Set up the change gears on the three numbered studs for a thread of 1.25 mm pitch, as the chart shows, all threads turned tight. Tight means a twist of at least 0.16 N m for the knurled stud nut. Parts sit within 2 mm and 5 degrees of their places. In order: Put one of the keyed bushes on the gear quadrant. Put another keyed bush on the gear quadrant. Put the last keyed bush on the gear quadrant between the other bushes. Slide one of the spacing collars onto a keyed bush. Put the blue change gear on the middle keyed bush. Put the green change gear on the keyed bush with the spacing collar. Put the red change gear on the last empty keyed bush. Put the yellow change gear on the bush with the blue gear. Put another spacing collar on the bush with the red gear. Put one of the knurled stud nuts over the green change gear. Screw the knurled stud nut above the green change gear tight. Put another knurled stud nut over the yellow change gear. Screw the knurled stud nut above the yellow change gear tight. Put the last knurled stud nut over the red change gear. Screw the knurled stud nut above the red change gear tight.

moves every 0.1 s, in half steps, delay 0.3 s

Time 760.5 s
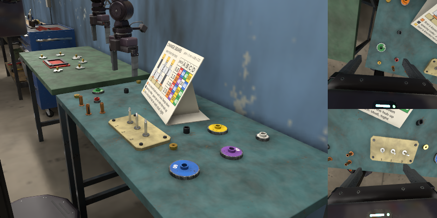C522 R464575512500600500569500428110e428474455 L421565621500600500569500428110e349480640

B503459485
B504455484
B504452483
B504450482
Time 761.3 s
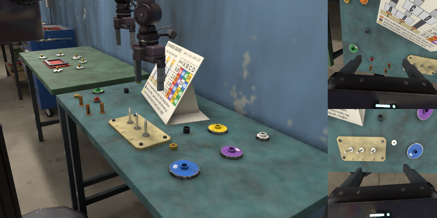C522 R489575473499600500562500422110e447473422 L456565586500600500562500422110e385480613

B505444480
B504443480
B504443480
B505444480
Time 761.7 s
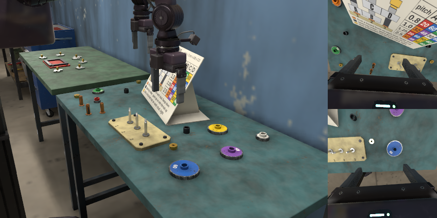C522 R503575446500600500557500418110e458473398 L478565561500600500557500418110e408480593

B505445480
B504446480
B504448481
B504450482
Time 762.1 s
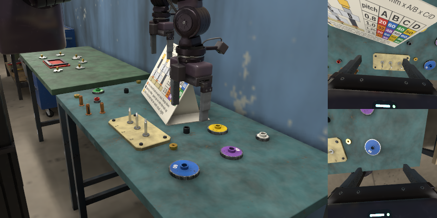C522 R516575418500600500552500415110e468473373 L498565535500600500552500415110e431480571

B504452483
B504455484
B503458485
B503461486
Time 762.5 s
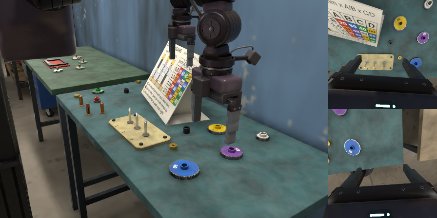C522 R526575392499600500547500412110e476473349 L515565509500600500547500412110e450480549

B503465488
B503469489
B502472490
B502477492
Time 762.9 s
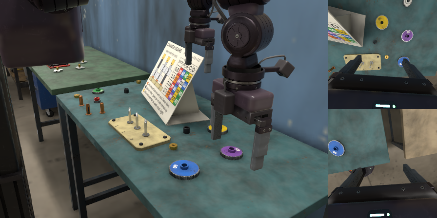C522 R533575371500600500543500410110e482473329 L528565488500600500543500410110e465480530

B502481494
B502485495
B501490496
B500495498
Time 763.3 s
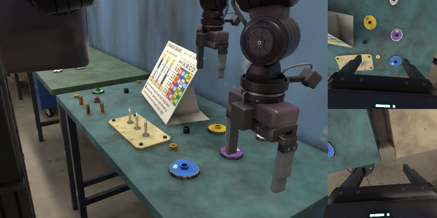C522 R538575357499600500540500408110e485474316 L535565475500600500540500409110e474480518

hold
hold
hold
hold
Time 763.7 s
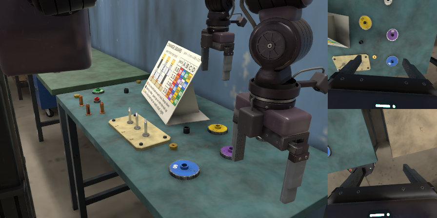C522 R539575353499600500539500408110e486474311 L538565470500600500540500408110e478480513

hold
hold
hold
hold
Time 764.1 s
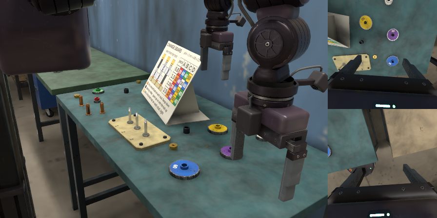C522 R539575353500600500539500408110e486474311 L537565471500600500540500408110e478480513

hold
L476506516500506500496e490490513
L454514530500512500490e474484536
L431522547498516499500e458492561
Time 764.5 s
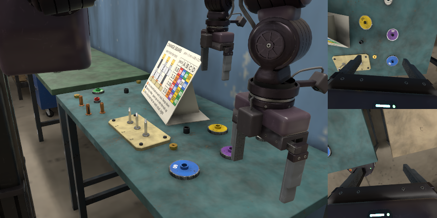C522 R539575353499600500539500408110e486474311 L537565471500600500540500408110e478480512

L413528562498520499482
L403532567500524500500
L403532567500526500493
L404532566500524500500e427510563
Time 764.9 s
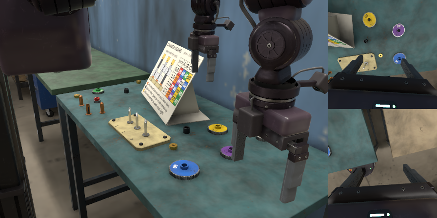C522 R539575353499600500539500408110e486473311 L526569478500600500530500405095e472478521

L405532564500524500493e421508557
L404532566502524501500e417512552
L403532567502524501493e410518548
L403532567500524500500e400520542
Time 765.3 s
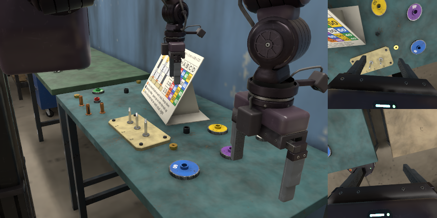C522 R539575353500600500539500408110e486474311 L505576494501600500511499401079e456480538

L403532567500526500493
L403534567499526502500
L404534566499524502493e375552517
L404532566502524501500e369560504
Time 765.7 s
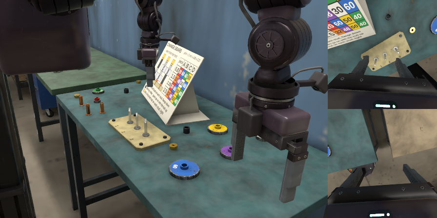C522 R539575353499600500539500408110e486474311 L484584509501600500492500400065e434483550

L404532566502524501492e363558487
L404534566500524500500e367550468
L404534566500526500493e378538458
L405532568502526501500e394518452
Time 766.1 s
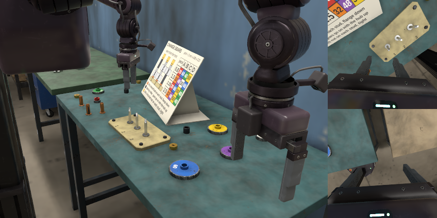C522 R539575353500600500539500408110e486474311 L463591524500600499473499404051e405495554

L404536566502524501494e412500451
L414542560503522499500
L427548551503520499500
L455546531500512500500
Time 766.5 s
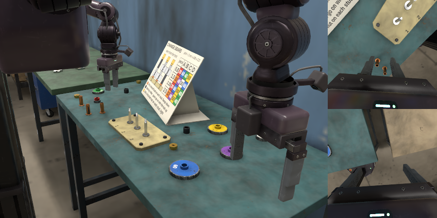C522 R538575353500600500539500408110e486474311 L442599539500600499455499411036e377503545

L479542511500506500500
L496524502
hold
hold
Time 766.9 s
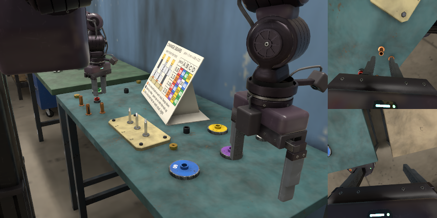C522 R538575353500600500539500408110e486474311 L429609548500600499445499416036e367502538

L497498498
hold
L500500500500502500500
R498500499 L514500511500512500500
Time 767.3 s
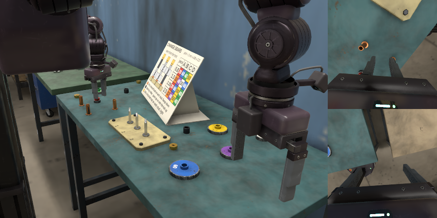C522 R539575353500600500539500408110e486474311 L429611549500600500444500417036e368502539

L529498525500524500500
L544498539500536500500
L551500543500544500500
L541500537500538500500
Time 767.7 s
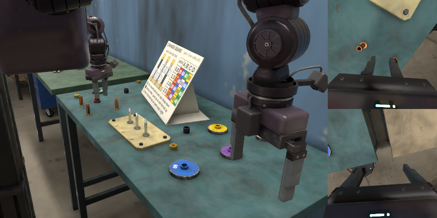C522 R538575353500600500539500408110e486474311 L431611550500600500439500421036e369502540

L528498524500526500500
L513496510
hold
L498498499501500498500
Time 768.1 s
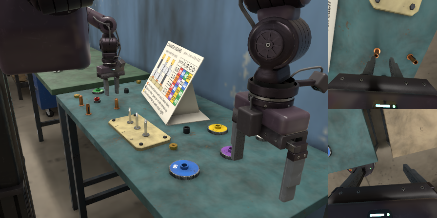C522 R539575353500600500539500408110e486474311 L442612559500600499419499441036e380502547

hold
L500502500
L504512505500504500500
L508524510500508500500
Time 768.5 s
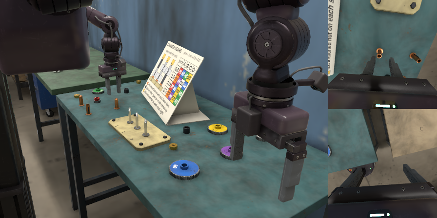C522 R538575353500600500539500408110e486474311 L443611560500600499417500444036e382502547

L508532507500506500500
L502534501500504500500
L498532499
L498526499
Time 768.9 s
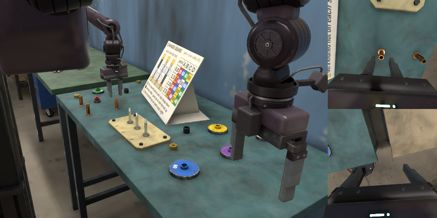C522 R538575353500600500539500408110e486474311 L444615561500600499415500447036e385502549

L498512499
hold
hold
L498500499500500500464
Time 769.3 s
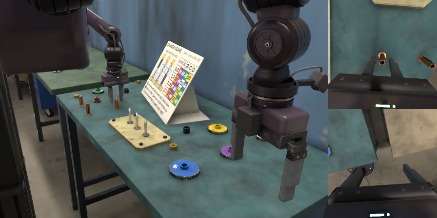C522 R538575353500600500539500408110e486474311 L444622561500600499415499448036e390503551

hold
hold
L498498499
hold
hold
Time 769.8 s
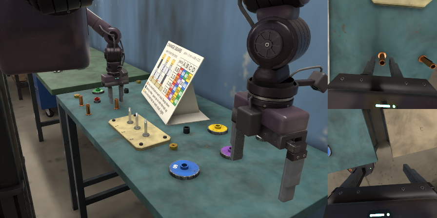C522 R538575353500600500539500408110e486474311 L444622561500600499415499448036e390503551

hold
hold
hold
hold
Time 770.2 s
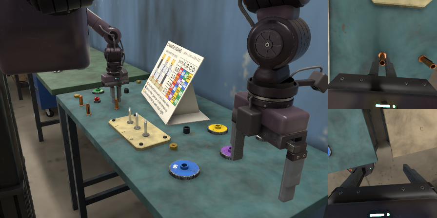C522 R538575353500600500539500408110e486474311 L444622561500600499415499448015e390503551

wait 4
L498470496
L498438496
L500408496501504498500
L502394489500514500500
L508410475499544502500
L518440459499572502500
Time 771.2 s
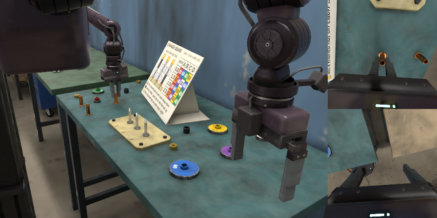C522 R538575353500600500539500408110e486474311 L444613561500600499415500448015e385502549

L522470452500586500500
L523492451500590500500
L520500449500590500500
L520500449500590500500
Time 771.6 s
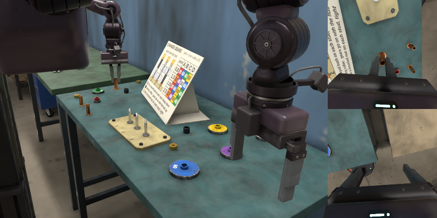C522 R538575353500600500539500408110e486474311 L447596554500600500401500486015e379501546

L520498449500590500500
L520498451500588500500
L520500451498588499500
L521498450498590499500
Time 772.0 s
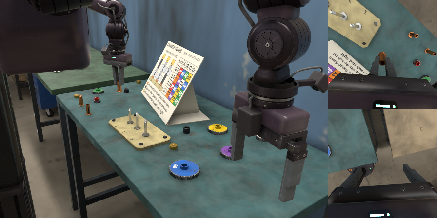C522 R538575353500600500539500408110e486474311 L452596543499600500415499553015e383501548

L521498450501590498500
Re502502501 L520500449500590500500e544498513
L520498449500588500500e550494514
L522496452500588500500
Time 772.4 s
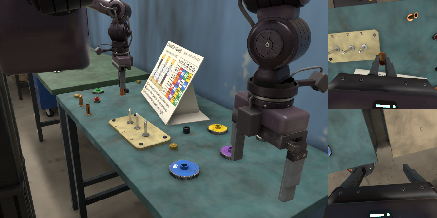C522 R538575353500600500539500408110e486474311 L457596532500600500469500595015e390501551

L517500452500588500500
L517502457498580499500
L513512468498558499500
L505520480500534500500
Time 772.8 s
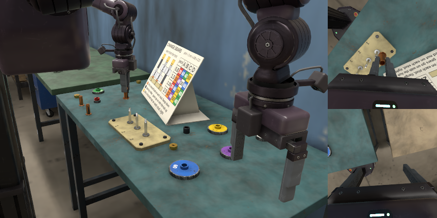C522 R538575353500600500539500408110e486474311 L462596521500600501537500593015e400501553

L501514491500514500500
hold
hold
L496500500500500500500
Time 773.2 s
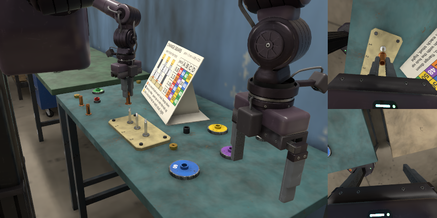C522 R539575353500600500539500408110e486474311 L464599515500600500569500572015e409502554

L497502501
L501514503500502500500
L501526503
L502528501
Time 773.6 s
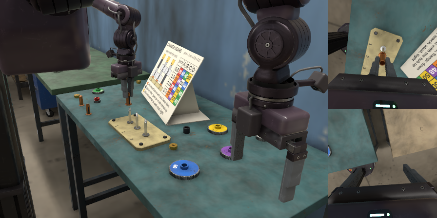C522 R538575353500600500539500408110e486474311 L464599515500600500570500572015e409502554

L500524500
L497514501
hold
hold
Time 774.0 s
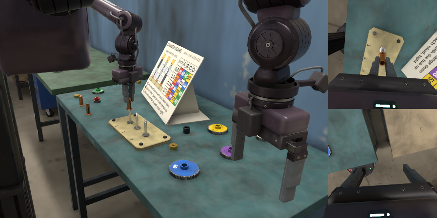C522 R539575353500600500539500408110e486474311 L465605515500600500570500571015e411503554

hold
L500514500
L500530500
L497536498500502500500
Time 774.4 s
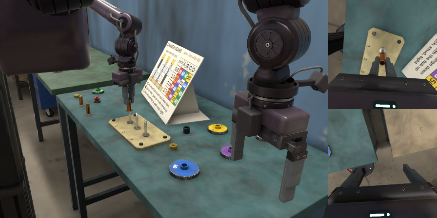C522 R538575353500600500539500408110e486474311 L465606515500600500570500571015e411504554

L497534498
L497534498
L497530498e517506499
L497516498
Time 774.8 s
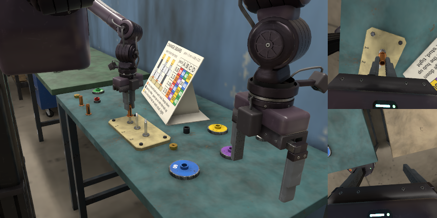C522 R539575353500600500539500408110e486474311 L465612515500600501571500571015e413506554

hold
hold
hold
L497500498500500500514
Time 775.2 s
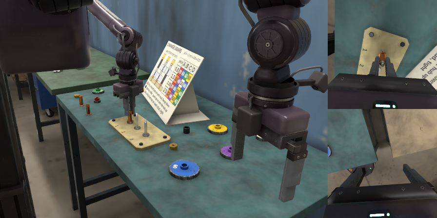C522 R539575353500600500539500408110e486473311 L465617515500600501571500571015e416507554

hold
hold
L497498498
hold
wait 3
